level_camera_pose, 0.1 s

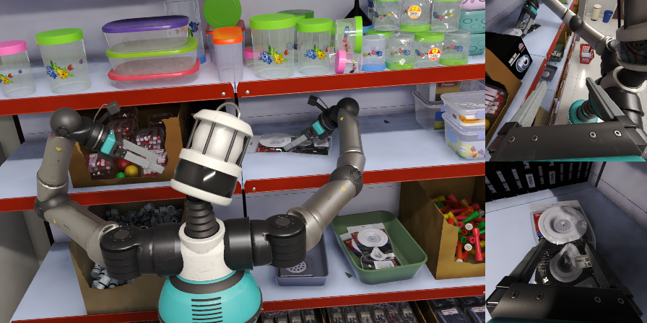R 125 639 1448, -69 60 40, 50 -1 87, 79. L -249 498 1057, 78 59 20, 31 -8 -95, 80. Camera 1768, -3 43 90, 100 7 0
R531660612431560540550499587079 L438625514578559520531492405080

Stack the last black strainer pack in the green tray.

R532662612432562539550499587080
